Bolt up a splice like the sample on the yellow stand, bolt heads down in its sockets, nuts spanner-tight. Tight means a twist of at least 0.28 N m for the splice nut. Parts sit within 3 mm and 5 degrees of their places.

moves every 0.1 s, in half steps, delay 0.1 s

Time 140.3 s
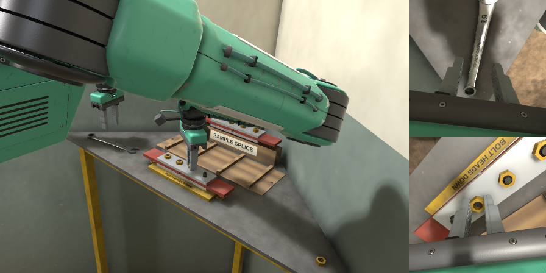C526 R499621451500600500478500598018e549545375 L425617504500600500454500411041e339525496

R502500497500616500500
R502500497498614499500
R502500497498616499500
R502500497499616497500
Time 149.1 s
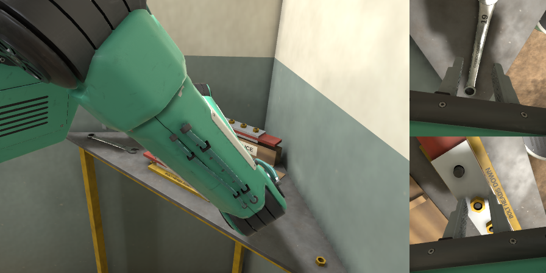C526 R499622450500600500416500446029e526581362 L425617504500600500454500411041e340525496

R500498500500472500500
R500498500500426500500
R501498498500396500500
R500498496500386500500
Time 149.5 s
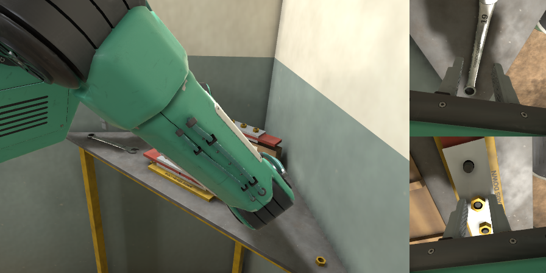C526 R499622451501600500440500420029e529578363 L425617504500600500454500411041e340525496

R500498496499382502500
R499498497499382502500
R501498498502384501500
R499498497502384501500
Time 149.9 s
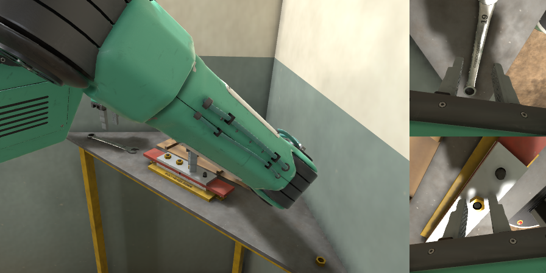C526 R499622451500600500523500403029e537569366 L425617504500600500454500411041e340525496

R499498497500382500500
R499498497499382502500
R499498497499384502500
R499498497502384501500
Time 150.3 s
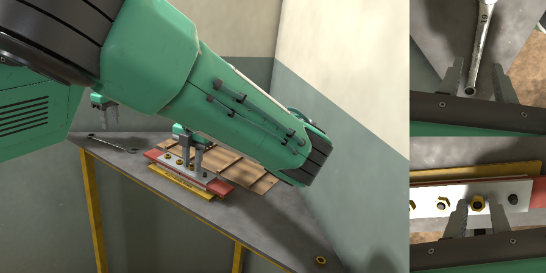C526 R499622451500600499589499455029e543560369 L425617504500600500454500411041e339525496

R499498497502384501500
R500498496499384502500
R502498497499382502500
R501498498502382501500
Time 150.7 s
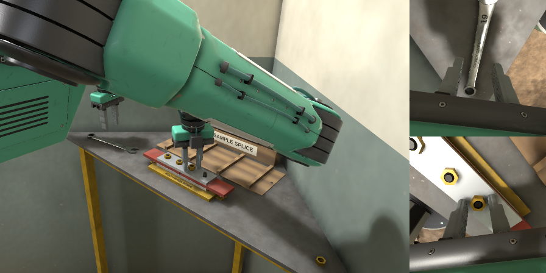C526 R499622450500600500596500528029e547553372 L425617504500600500454500411041e339525496

R501498498502382501500
R499498497500382500500
R499496497500384500500
R499496497499384502500
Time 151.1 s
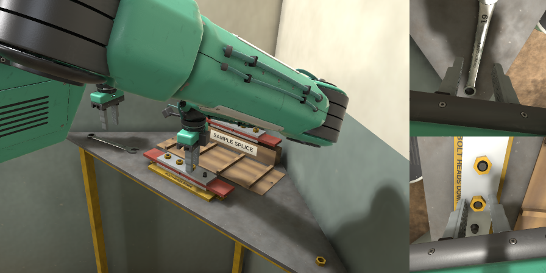C526 R499622451501600500529500596029e549545375 L425617504500600500454500411041e339525496

R501498498499382502500
R501500498499382502500
R499498497500382500500
R499498497502384501500
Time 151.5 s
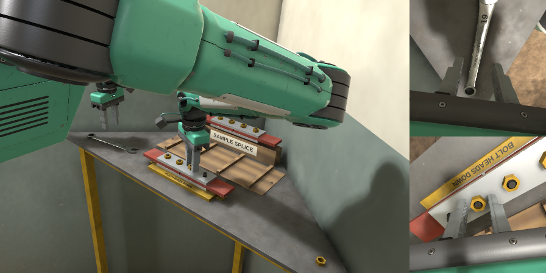C526 R499622451500600500445500584029e550539378 L425617504500600500454500411041e339525496

R499498497502410501486
R500498496500456500500
R500498496500488500500
hold
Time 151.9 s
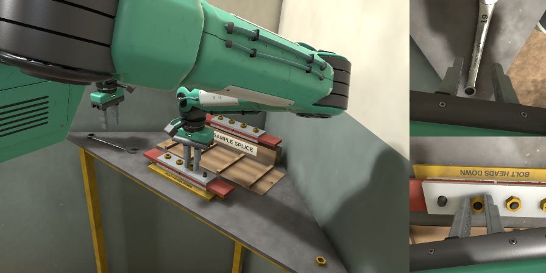C526 R499622451500600500411500546018e551535380 L425617504500600500454500411041e339525496

R502498497500526500500
R501498498498574499496
R501498498498606499500
R502498497500616500500
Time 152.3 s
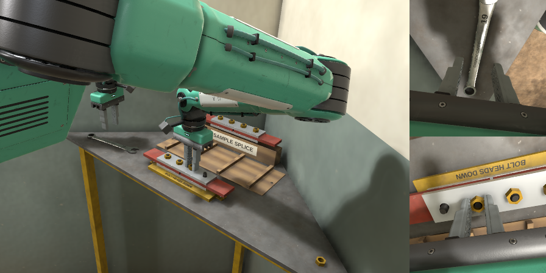C526 R499622451500600500425500566018e550536380 L425617504500600500454500411041e339525496

R502498497501618498500
R502498497500618500500
R502498497500618500500
R500498496498618499500
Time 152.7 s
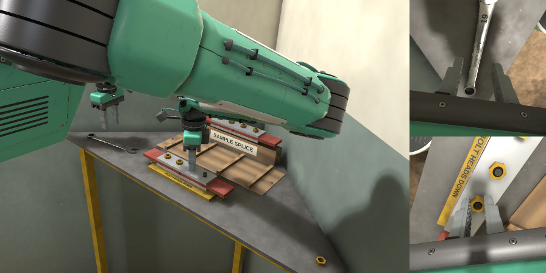C526 R499622451500600500513500599018e550543376 L425617504500600500454500411041e339525496

R500498496499618497500
R500498496501618498500
R500498496500618500500
R500498496500616500500
